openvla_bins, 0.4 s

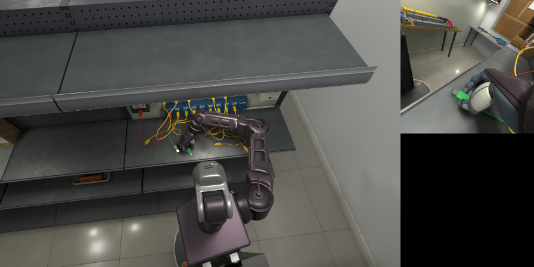R -57 86 1026, 12 68 73, -91 37 -20, 13, tips 13 26 104, 17 52 105, 3 52 105, -11 47 103, -23 48 92. Base. Camera 2001, -1 -50 -87

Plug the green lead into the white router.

137 139 116 150 117 134 2 129 126 129 128 130 128 128 129 128 128 126 127 128 128 128 128 128 128
